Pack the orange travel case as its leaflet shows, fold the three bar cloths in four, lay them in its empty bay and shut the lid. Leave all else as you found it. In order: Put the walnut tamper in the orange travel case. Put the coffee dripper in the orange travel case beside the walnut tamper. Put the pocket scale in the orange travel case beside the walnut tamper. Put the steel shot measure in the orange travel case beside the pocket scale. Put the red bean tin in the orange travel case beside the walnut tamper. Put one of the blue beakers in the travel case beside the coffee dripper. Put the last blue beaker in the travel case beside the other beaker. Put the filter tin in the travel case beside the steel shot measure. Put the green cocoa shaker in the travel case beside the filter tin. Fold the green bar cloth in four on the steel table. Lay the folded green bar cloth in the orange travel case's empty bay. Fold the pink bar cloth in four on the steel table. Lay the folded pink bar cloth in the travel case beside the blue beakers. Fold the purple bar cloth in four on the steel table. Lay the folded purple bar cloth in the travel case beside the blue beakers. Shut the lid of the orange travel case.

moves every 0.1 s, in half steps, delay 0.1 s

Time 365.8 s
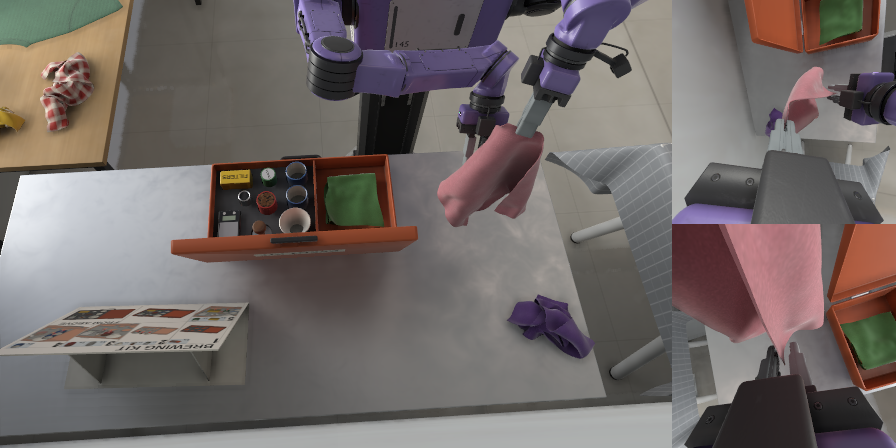C567 R571721378495583444400500509018e494656391 L577666362484593467527536589003e651629431

hold
R500500500500500500496
R500500500
R500500500500500500497
hold
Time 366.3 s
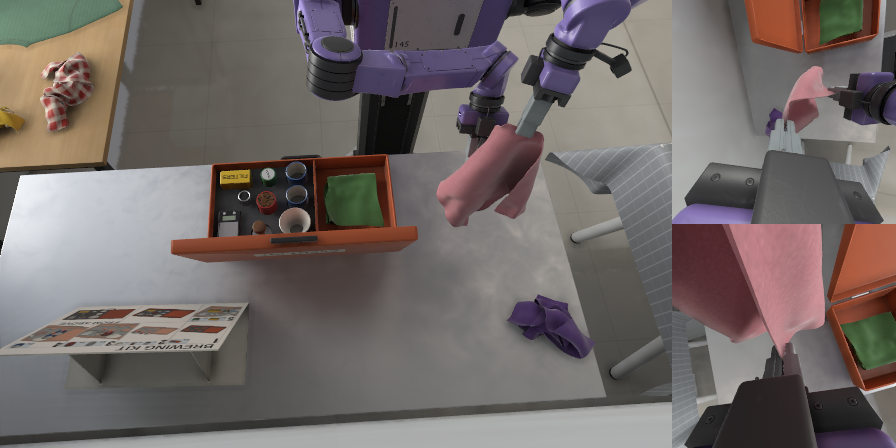C567 R571721378495583444400500509006e494656391 L577666362484593467527536589003e651629431

hold
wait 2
R504498506502496500500 L504504496500504498500
R507494515506492498500 L511508493500508496500
R512492525512488499500 L519514487503514492500
R516490531516484499500 L525518482505520488500
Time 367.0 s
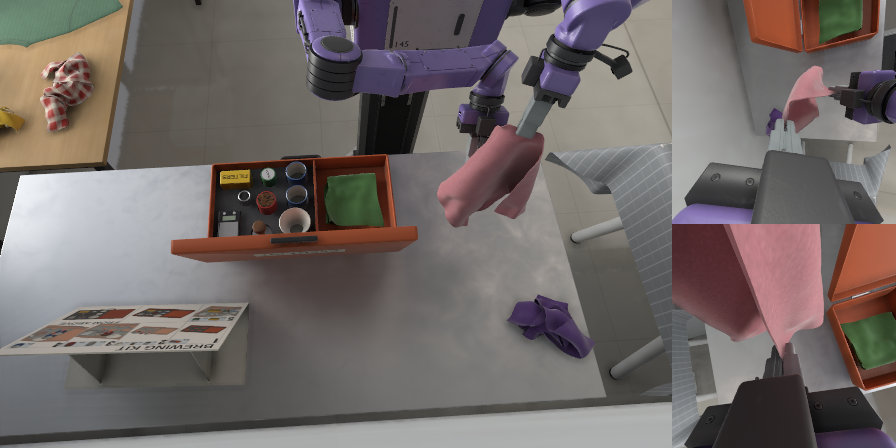C567 R572720380496584445400500507006e494656391 L577667362484593468530536588003e651630431

R519486542522478500500e492514495 L532526476505526486500
R524482548528474498500e490520493 L538530471507532485500
R526476552532472496500e490522493 L542536469507536483500
R528472552532474496500e492520493 L546536469509536483500
R528466550533474494500 L548540472509536483500
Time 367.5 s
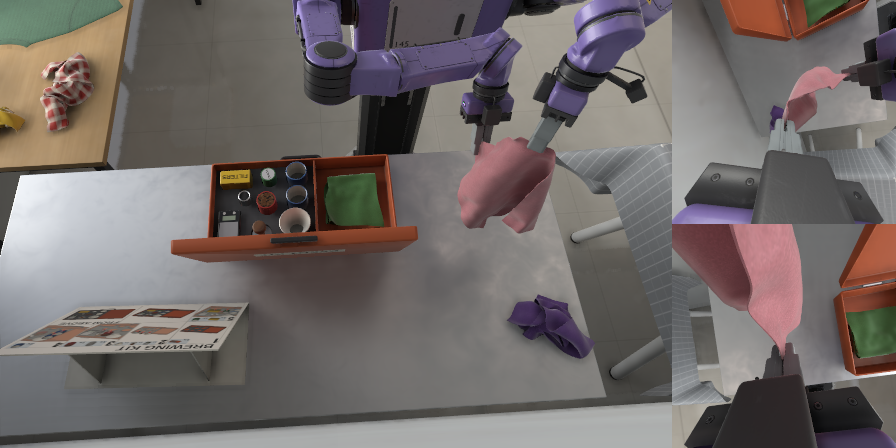C567 R576717388505592461400501491006e492659390 L585672357488596475551528582003e652634426

R528462550533476492500 L550542474509536485500
R528460548535476493500 L550544476509538485500e510536477
R529458546535478491500 L552546478511538487500
R529456542535478493500 L554546478511538487500
R529454540535478493500e512518497 L558548478511538487500
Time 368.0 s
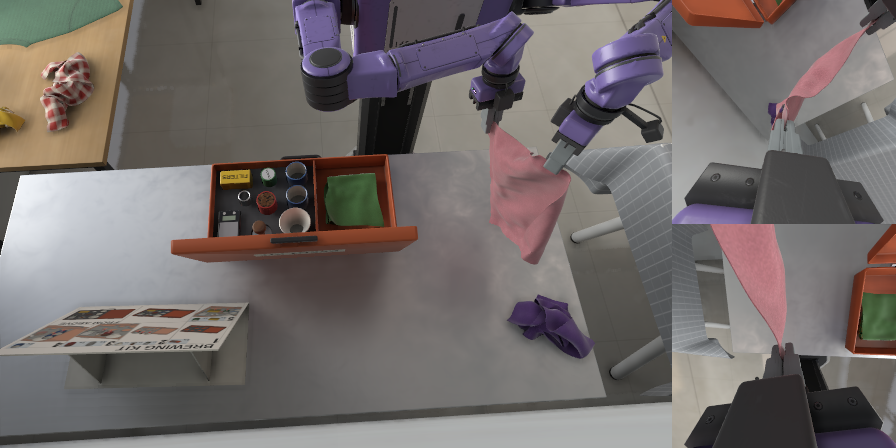C567 R581709399514598485404509475006e492661389 L595681352492599485573516567003e654641422

R529452536535480493500 L562550481511538487500
R529450534533480492500 L565550485513536487500
R526454528529484494500 L563548489513534489500
R522458522524486496500 L559542492511528491500
R517468515518490495500 L546534496509522493500
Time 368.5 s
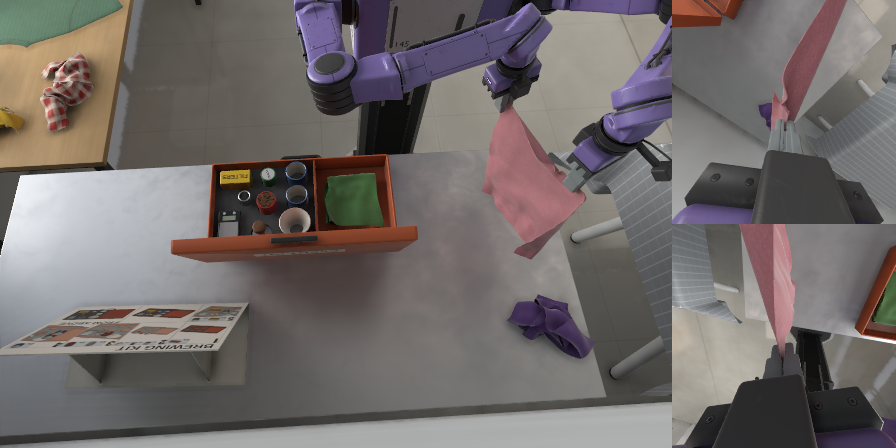C567 R587699405518598510408520465006e496663389 L608691348498600496588504547003e656647420

R513474511514492497500e514506501 L536526497506516494500
R507484509 L522514498
hold
L504502498
hold
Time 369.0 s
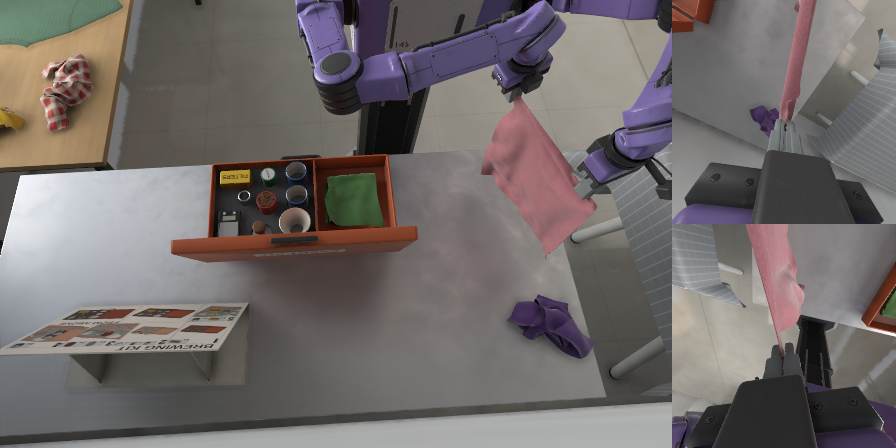C567 R589695407519597518410524463006e498663390 L614695348500600500592500538003e657649419

L500500500498500500500
hold
hold
hold
hold
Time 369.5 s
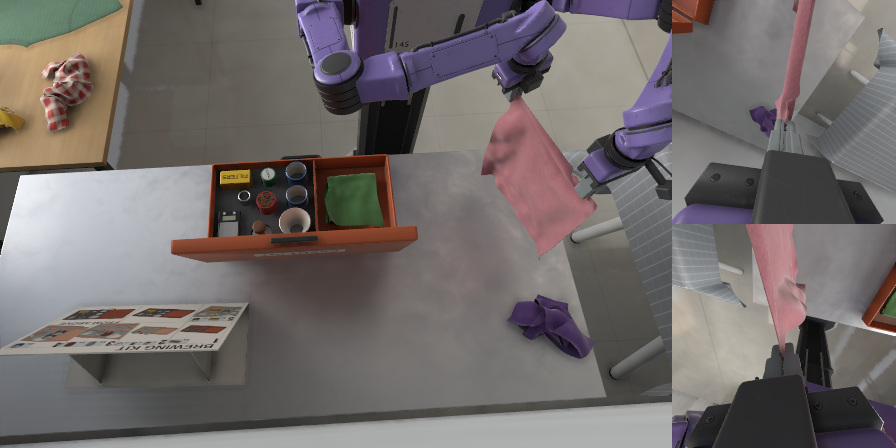C567 R589695407519596518410524463006e498663390 L614696348500600500593500538003e657649420

hold
hold
hold
hold
hold
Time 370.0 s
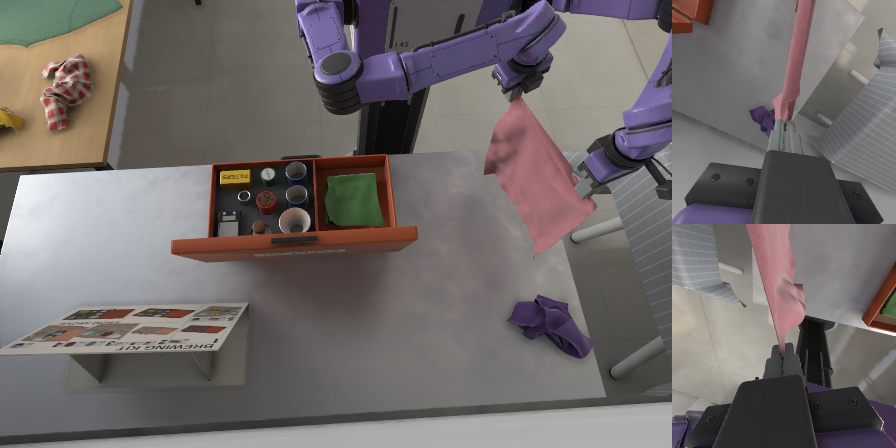C567 R589695407519596518410524463006e498663390 L614696348500600500593500538003e657649420

hold
hold
hold
hold
hold
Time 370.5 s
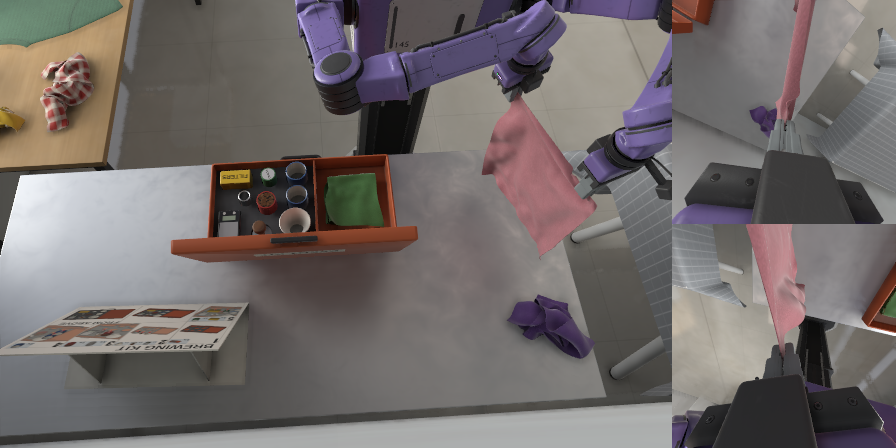C567 R589695407519596518410524463006e498663390 L614696348500600500593500538003e657649420

hold
hold
hold
hold
hold
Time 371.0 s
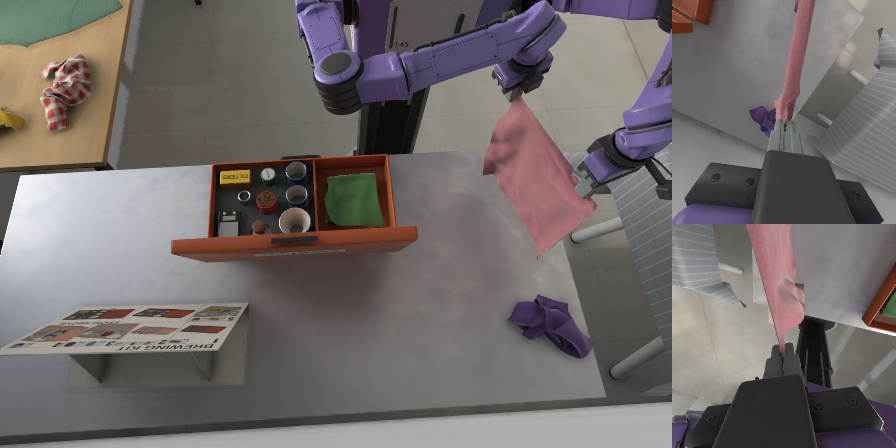C567 R589695407519596518410524463006e498663390 L614696348500600500593500538003e657649420

hold
hold
R500506504 L500506498500500500500
R500512506502500500500 L500514502502500500500
R499520508 L500528504504500500500
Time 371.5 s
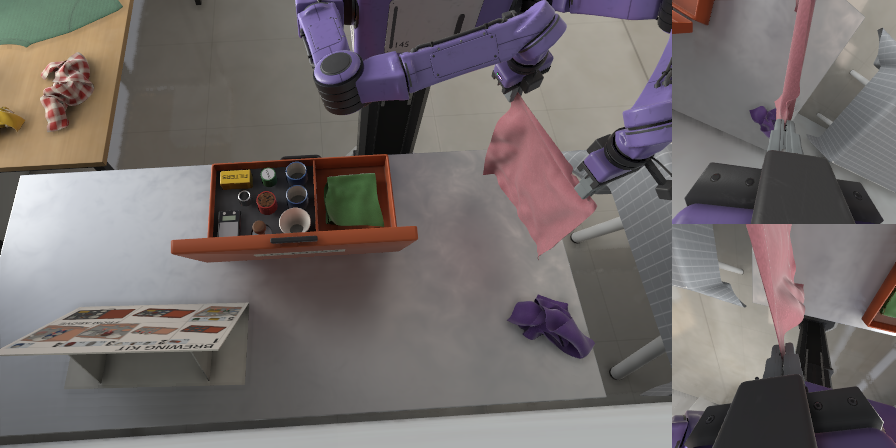C567 R589696407519596518410524463006e498664390 L614696348500600501593500537003e657650419

R499526508504498502500 L499540508506498502500
R499536508504498502500 L497552510508498503500
R497544508504498502500e500530496 L497562510508498503500e511532493
R492550505504500504500e496536494 L491566507508500503500
R486554501504500504500 L486566503506500502500
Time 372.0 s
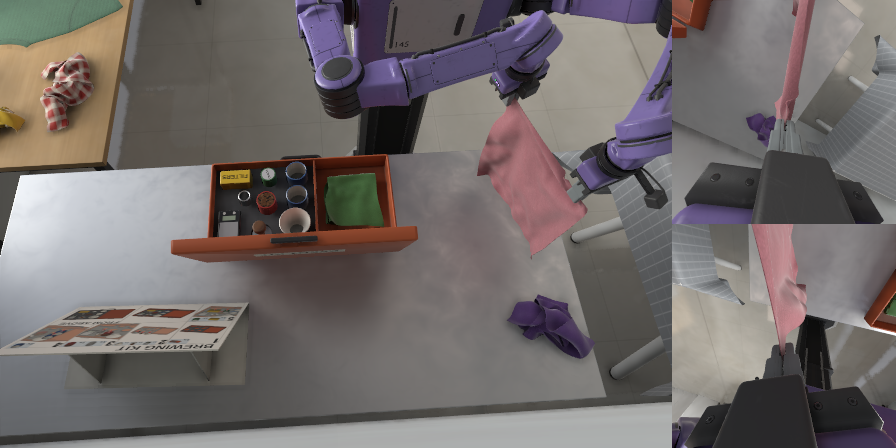C567 R589702408517596521410524463006e498668389 L613705350498600506593500538003e659654418

R476554496502500506500 L476562498504500502500
R468554494500498506500 L467558491
R459548489497500508500 L457552487
R451546484497500508500e464522495 L451546482
R445540480495500510500e458518497 L445540480e464516467
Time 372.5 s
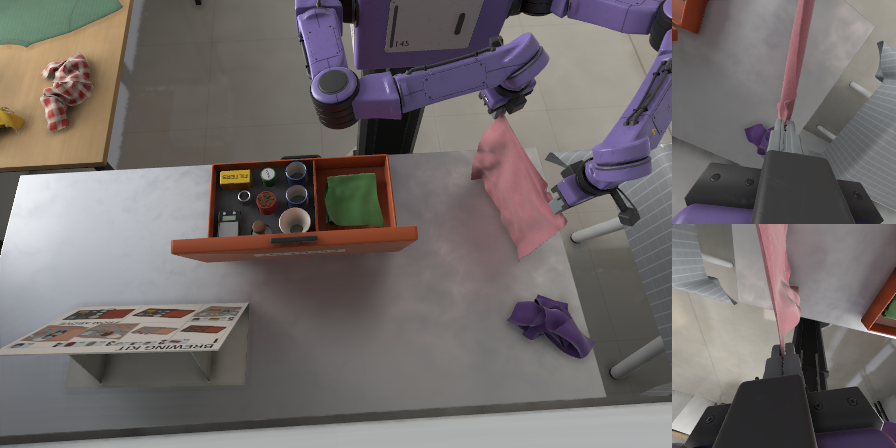C567 R584712407513597522410521463006e493673388 L608717349497600509593500538003e656658413

R442540477495500510500 L444538478
R441540479495500510500 L444540478
R443540480497500508500 L446540478
R445544482497500508500e456520501 L446542478
R447546480497500508500 L447546480500500500500
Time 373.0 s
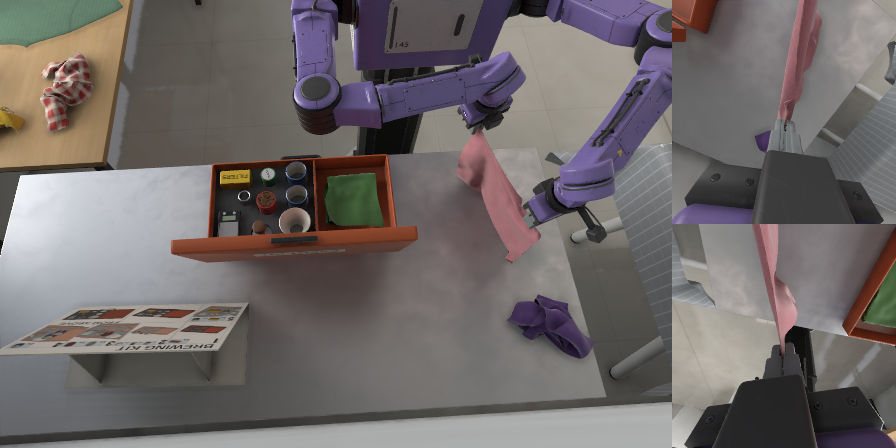C567 R573721402508598519408515462006e484676387 L597726345497600509593500538003e647661406

R447548480497500508500 L448548478
R447548480497500508500e460528505 L450550478
R447550482497500508500 L450548478498500500500
R449550482498500506500 L449550480
R449550482498500506500 L449550480496500500500e457536479
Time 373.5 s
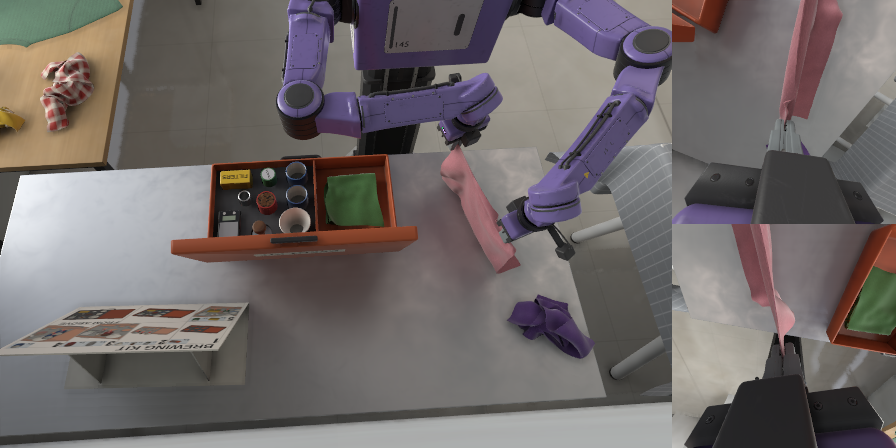C567 R562731398503598518408509462006e476682388 L586735340497599510593499538003e637666400

R449550482498500506500 L451550480e455534481
R449550482497500508500 L451550480494500500500e453532480
R451550482497500508500 L452550478e451530484
R449550482497500508500 L452550478494500498500
R451550482496500506500 L453550480
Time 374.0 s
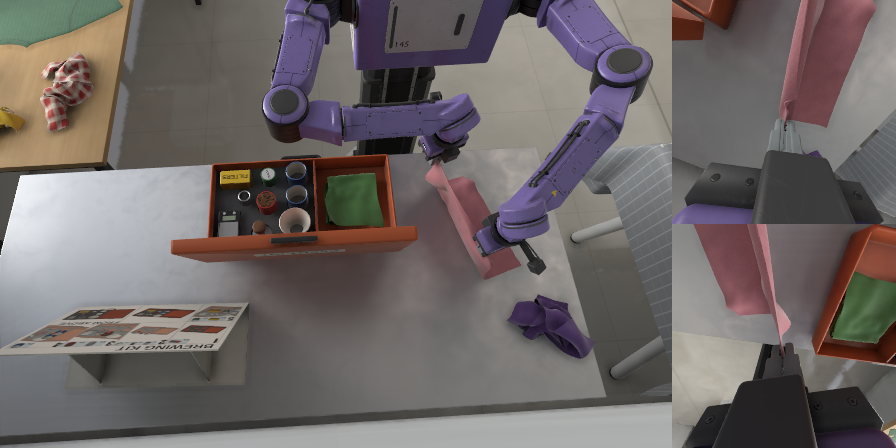C567 R552741394498599516408504462006e469686390 L576746336497600507593500538003e627673396

R455546483498500506500 L457546481494500498500
R461540485e475522512 L463540483
R471530490498500504500e479520510 L471530488
R478522494 L479522490496500500500
R488512497
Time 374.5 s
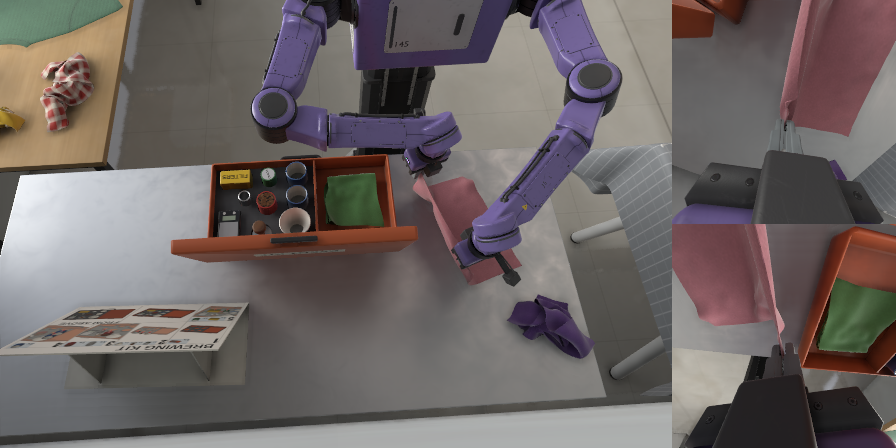C567 R544749390495599514407501462006e463690392 L568754333498600505593500538003e618678394

R494506500500500502500
R498502500 L500502498
hold
hold
hold
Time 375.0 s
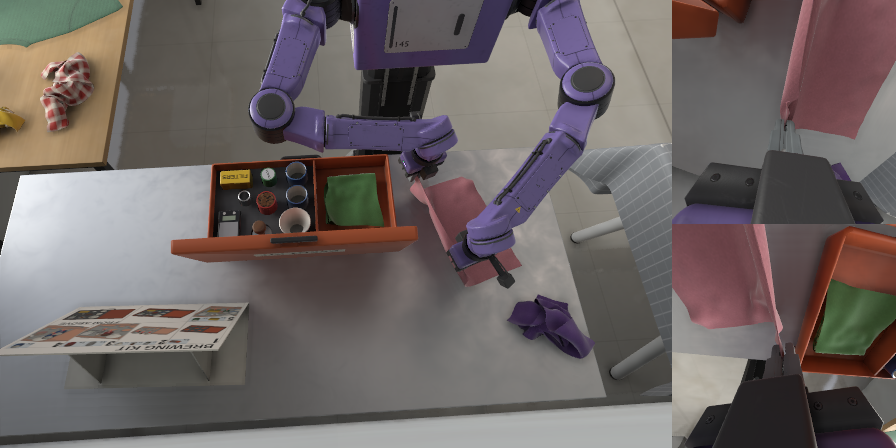C567 R543751390494599514407500462006e463691392 L567756332498600504593500538003e617678394

R506500502 L506498500
R512500503498500502500 L512498501
R522502506 L520498504498500502500
R531504508498500504500 L528498506498500504500
R539508511498500506500 L536500507498500506500
R545510511498500506500e555504486 L541502509498500506500
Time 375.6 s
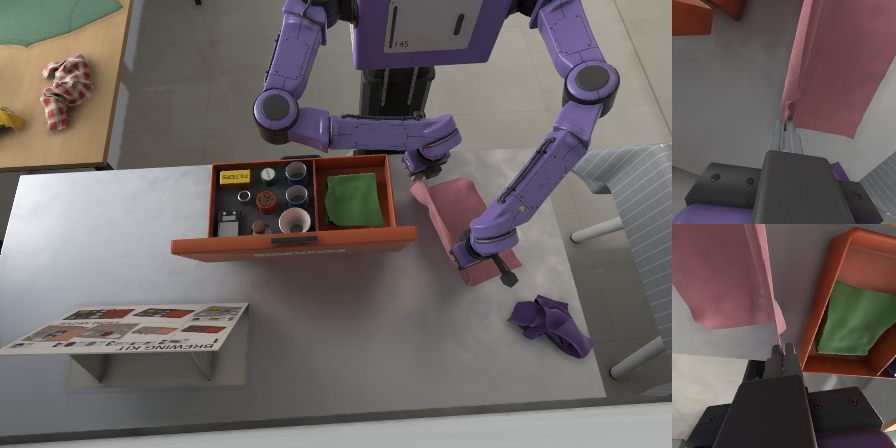C567 R546751391493599513407498462006e468690391 L569755333497600504593501538003e622677395

R549514514497500508500e561506487 L545506511497500508500
R549516516497500508500e563508489 L545508513495500508500
R547520518495500510500e565506491 L543514515495500510500
R545522517495500510500 L541516515495500510500
R543526517495500512500 L541522515495500512500e560516523
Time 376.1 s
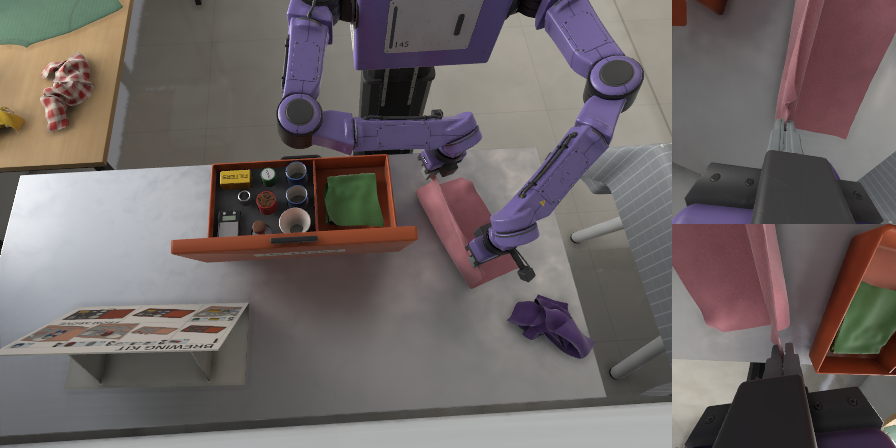C567 R555754394487599511408492462006e480691389 L578757335492600501592507538003e634677398

R541530517495500512500 L539524515495500512500
R539534515493500512500 L537528513495500514500
R539536515493500514500 L535530513495500514500
R535538515493498514500 L533532513493500514500
R535540515493498514500e565516511 L531534512493500514500
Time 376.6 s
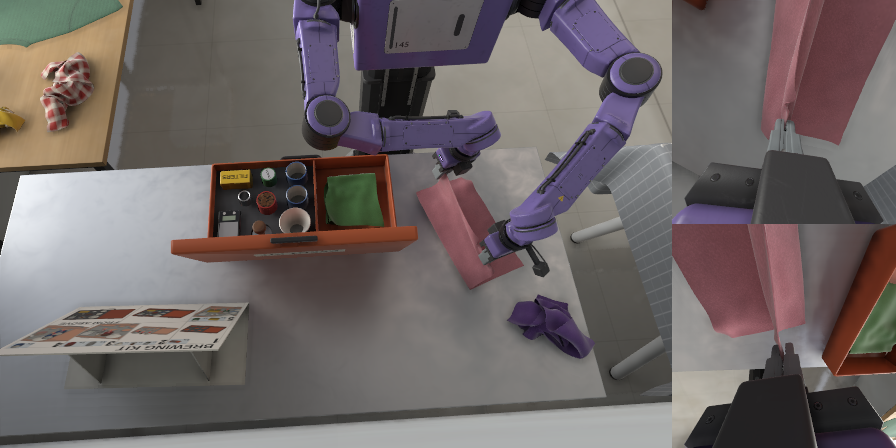C567 R563761397478597507409483463006e494692389 L585763338483598498591517537003e644681403

R533540513491498511500 L531534510493500514500
R533542513491500511500 L531534510495500516500
R533540513489500513500 L531534510493500515500
R533538513489500513500 L531532510493500517500
R531534512489498513500 L529528510493500517500
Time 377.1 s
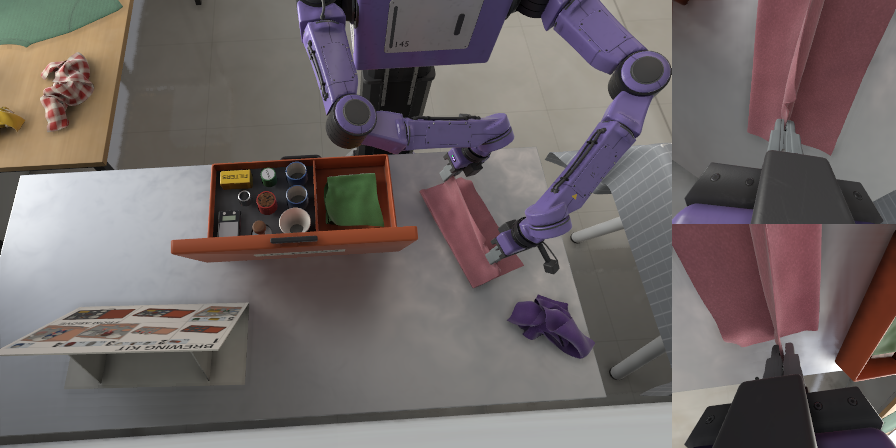C567 R569769399469595502411472463006e507695392 L591770341473596494589528536003e653685408

R527528510491498511500e554516522 L525524510493500515500
R521522508491498509500 L519518508493500514500
R517514507493500508500 L516514505495500510500
hold
hold
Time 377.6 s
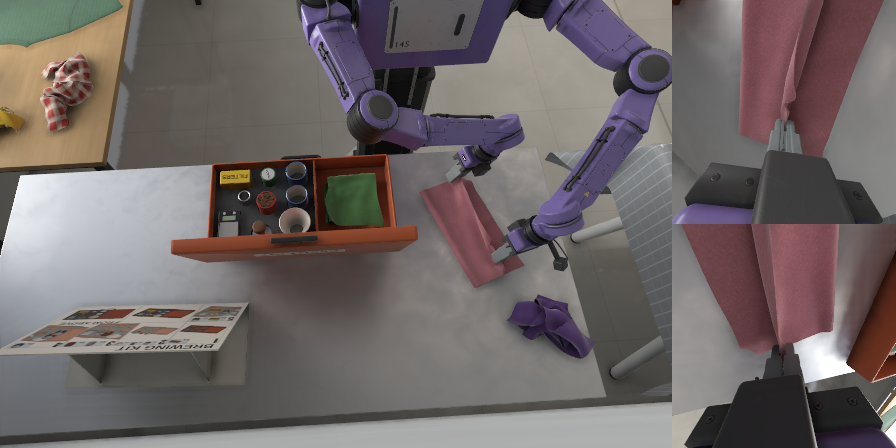C567 R574774401462593496414463464006e516697396 L596774343463592490586538535003e658689413

L502500500
hold
hold
hold
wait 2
R502500500500500500510 L500500498500500500512
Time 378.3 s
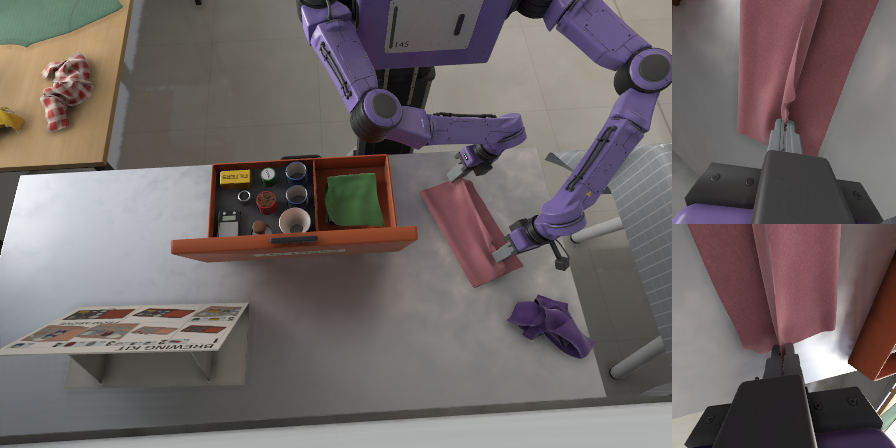C567 R575774401462592495414463465006e516697396 L596774343463592490586538535003e658689413

R502500502500500498514 L502500500500500500517
R506500502500500496500 L506500502500500498500
R510502505501500492500 L512502505502500494500
R518502505503498488500 L517502507503500488500
R523502508503498484516 L521502510505498484500
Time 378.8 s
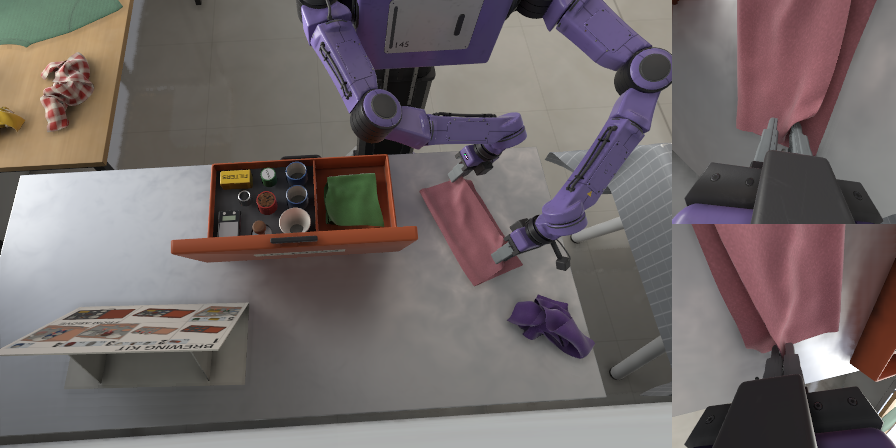C567 R576775402464593496413465465008e516698396 L598775343464593490586537535020e658688413

R527498508504498478500e480516498 L527500512506498478500e500488496
R531494510504498474507 L531494512506498474508
R531486510504498470500 L533488513508500473500
R528478506502498468503 L533478515508500473504
R518470501502496470500 L527470514506496474500
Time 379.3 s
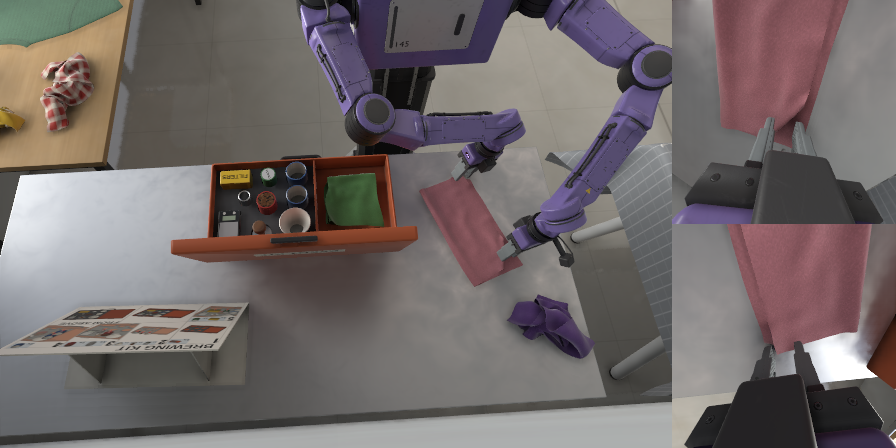C567 R582773404480598498409481462032e511700395 L604774346479598494590521537032e658684412

R508464495502492472500e449500484 L521464516506492476500
R495462486502484478500e447502486 L515464517506486480500
R484464479501476484505e445502488 L509464519505480484505
R472474472499468488500 L502472520505472490500
R464482467499462492500 L500478522504464494500
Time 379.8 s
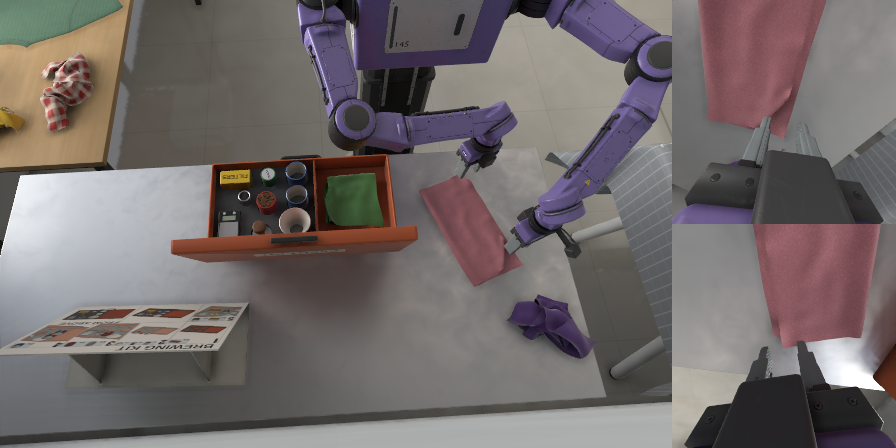C567 R582766401497600499412497453037e500700392 L607767349494600497589507545037e658678412

R461490463498458494500 L496488526504458496500
R457492461498456498504e446508498 L496490526504454498504
R455494458498454498500 L496494528504454498500
R455494458498454498503 L494494528504454500500
R455496458498454498500 L494496528504454500500e508494507
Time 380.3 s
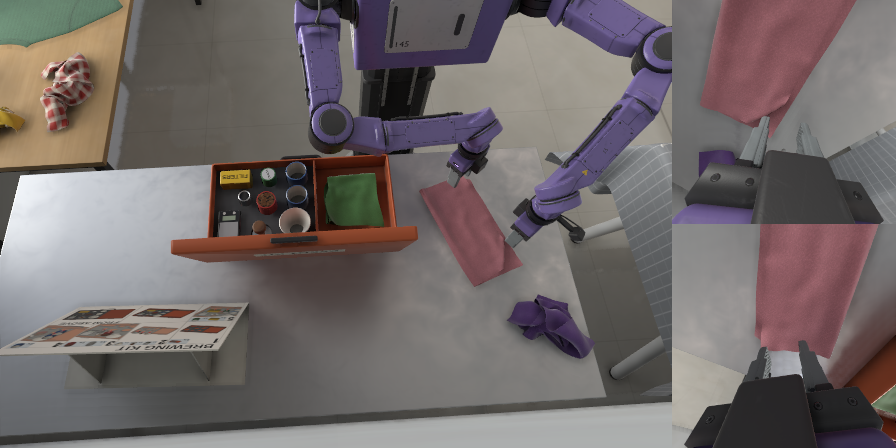C567 R574764394502600498429499429044e488701391 L607764354497600499572503570041e659674413

R457496459500454498500 L492496527504452500503
R461498459500454498500e456508505 L494496528504452500500
R467500457500454498500e463512505 L492498525504452500500
R477502456498454498500e473514506 L490500525504454500500
R485506455498454498500e485514507 L486504523504454500500
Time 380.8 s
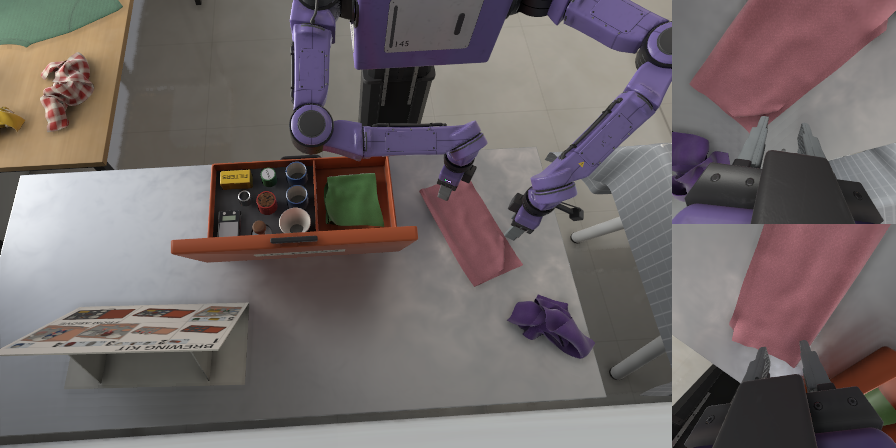C567 R566764385504600498456500410044e480702392 L605764360497600500544501590044e660673414

R496510454498454498500 L484508523502454500500
R504512452500452498500 L482512521502452500500
R510514451500452498500 L480514521500452500500
R512514451500452498500e522514504 L479514518500454500500
R512516451498454498500e522514504 L479516518500454502500
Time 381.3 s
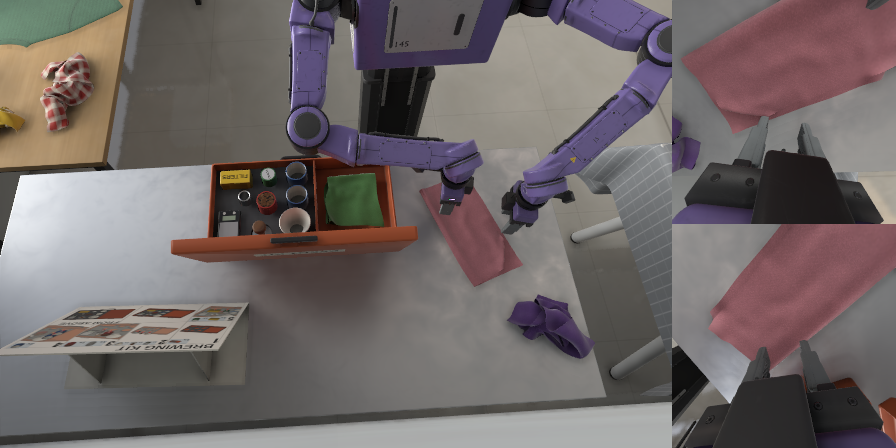C567 R566766375506600500488501401044e481705393 L602765364497600500512500599044e659671413

R512516453498454498500e524514504 L477516518500454502500
R510514451498454498500e526510502 L479516518500452502500
R510514453500454498500e528508502 L479516518500454502500
R509512457500458498500e528506502 L481514517500458500500
R509512463498464498500e526506502 L483512515502464500500
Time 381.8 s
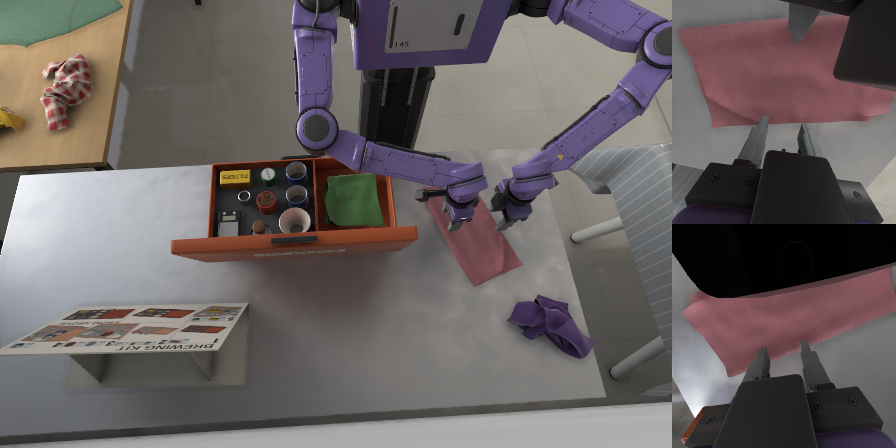C567 R568769365507600502521501402044e487707393 L597769368497600498479501598044e657671411

R506508470498472498500 L487510511502472500500
R506506478498478498500 L489506509500480502500
L494504506500488502500
R502502494
hold
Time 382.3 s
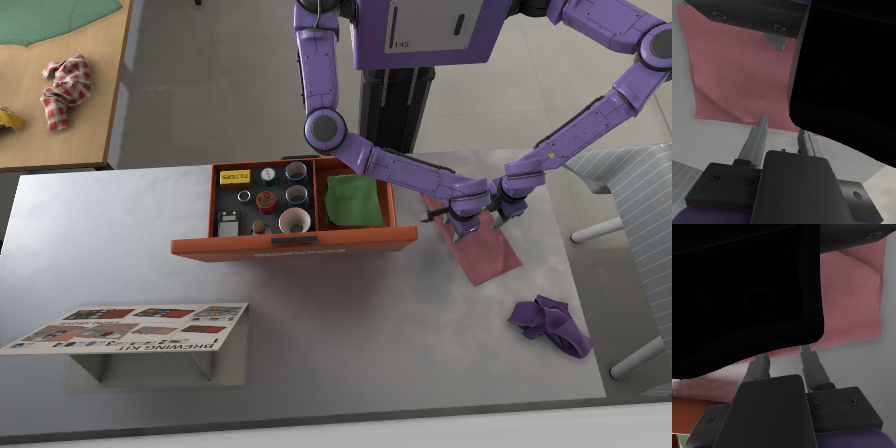C567 R570770360508600503538500407044e490707394 L595771370496600498463500593044e656670411

hold
hold
R498510500500500502500 L502510502
R498522500 L504522502
R498532500500500504500 L506532502
R498532500 L506532502
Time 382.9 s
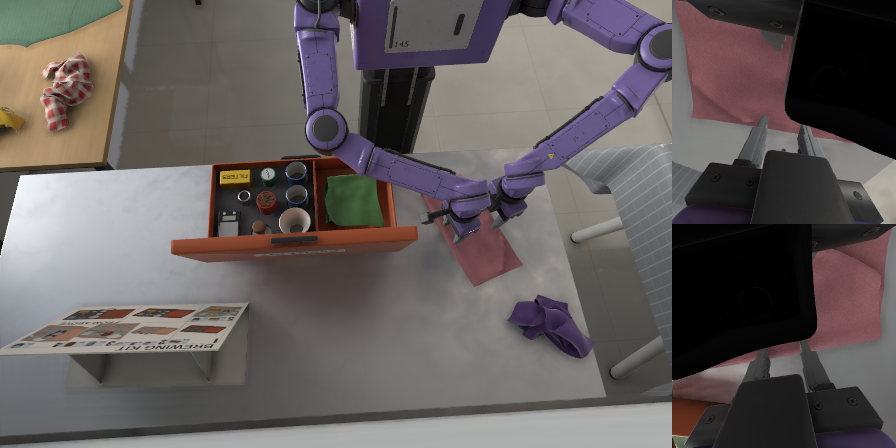C567 R570773360507600503538500408044e491708394 L595773370496600498463500593044e655672410

R498524500 L504524500
R498512500498500502500
hold
hold
hold
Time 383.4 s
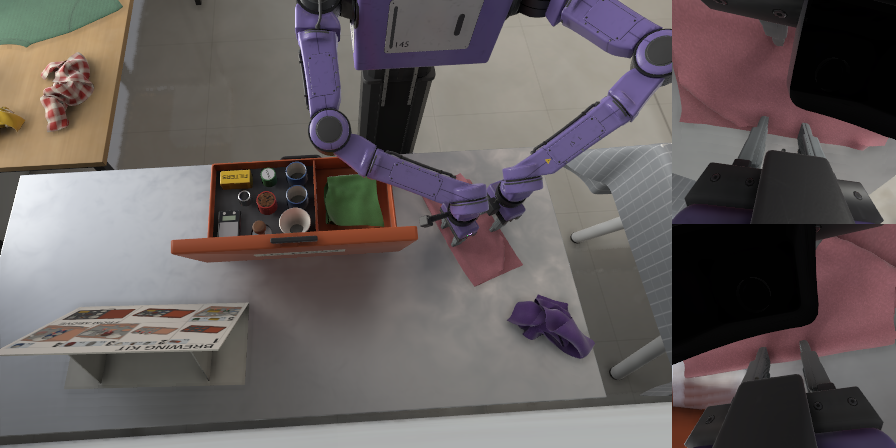C567 R570776360505600502538500408044e492709394 L596776370496600498462500593044e655673410

R500500500
hold
R500502500
R500504500 L500504500
R500508500 L500508500
R500510500 L500510500
R500510500 L500510500
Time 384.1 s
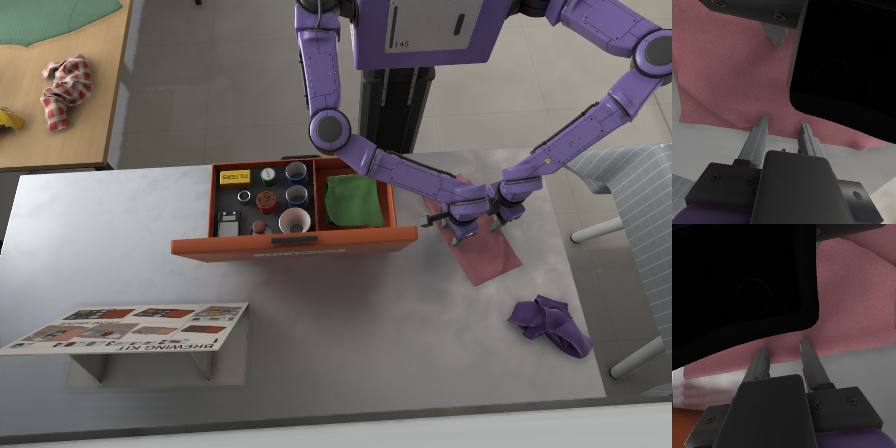C567 R570777360505600502538500407044e492709394 L596777370496600498462500593044e655674409

R500510500 L498508500
R500510500 L500510500
L500510500
R500510500502500500494 L500510500500500500494
R498508502 L500508502
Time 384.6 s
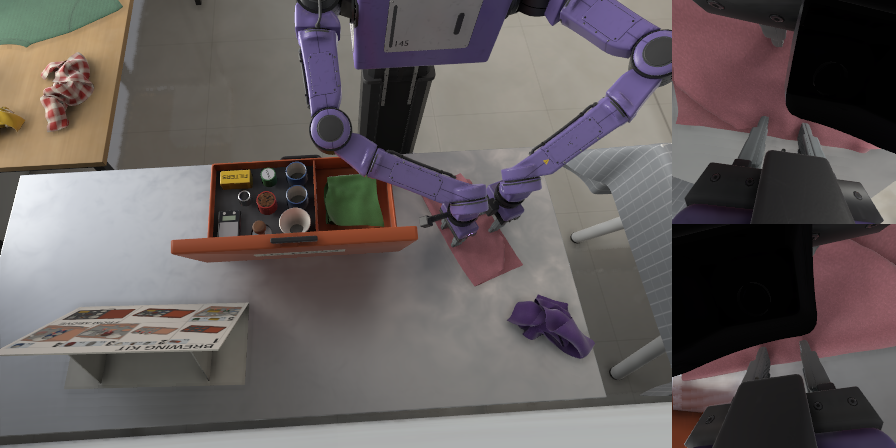C567 R570777360505600502538500408044e493709395 L596778370496600498463500593044e654674409

R498508504500500500494 L500508504500500498492
L500508504
R498508504500500500493 L500508504500498500493
R498508504 L500508504
R498510504502500500494 L500508504500500500494
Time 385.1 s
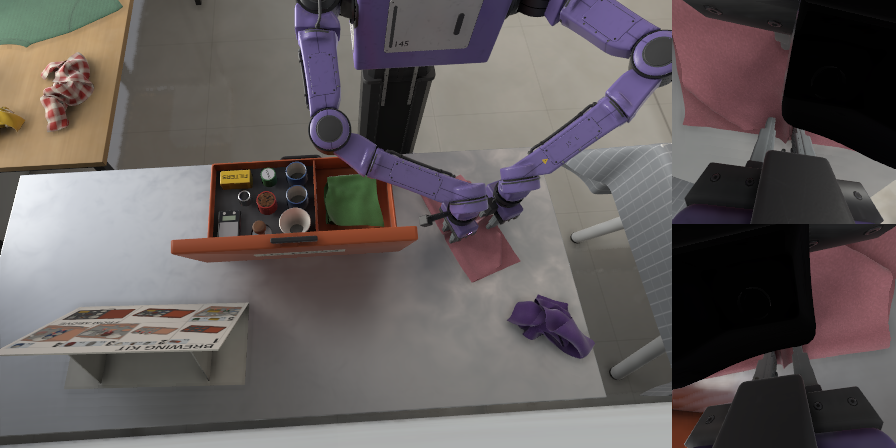C567 R569777361505600502538500408025e492709394 L595778371497600498462501593026e654673409

R498510506 L500508506
R496508506502500500494 L498508506500500500493
L498508506502500500500
R496510504500500500495 L500508506502500500494
R498510504 L500508506
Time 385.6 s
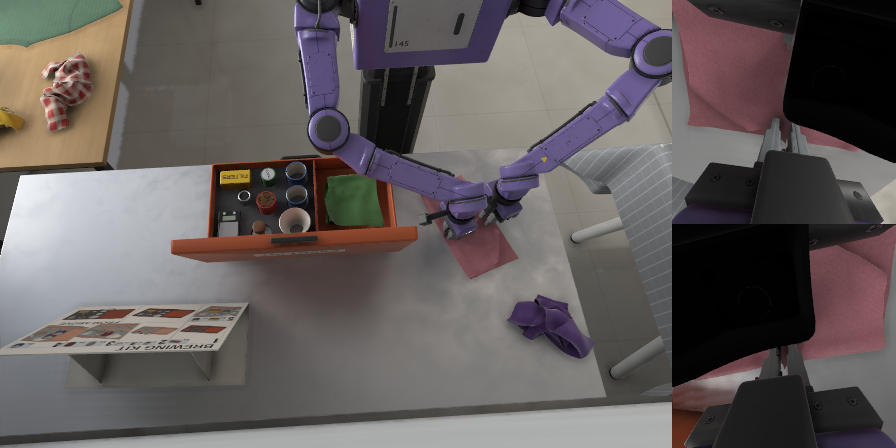C567 R569777361505600502538500408008e491709394 L595777372496600498462501593012e654673409

R498508506500500500497 L500508506500500500495
R498508506 L500508506
R498508504502500500497
hold
L500510504502500500496
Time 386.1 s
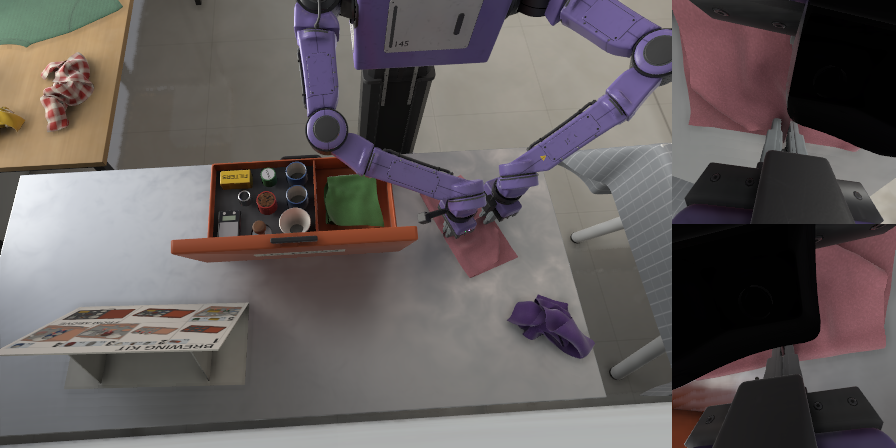C567 R569777362505600502538500408005e490709394 L595777372496600497462501593011e654673409

hold
hold
R498500502 L502502504
R498490502 L502492504
R498476500500502498500 L502476502504502500500
R500458498 L500462502
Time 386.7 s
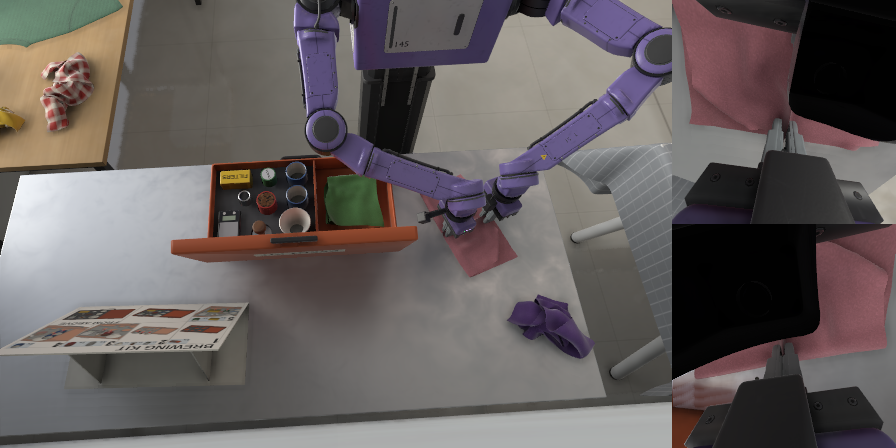C567 R568776362505600502538500408005e489708394 L595776372496600498462501593008e655672410

R500442500500504500500e491474489 L500444500502502502497
R498430500e491472489 L500432502502502502500
R498424504502504500500e491468487 L500424502502504502500
R496422504502504498500e485466487 L498422502502506502497
R493422508502506498500e483462487 L496422504500506502500
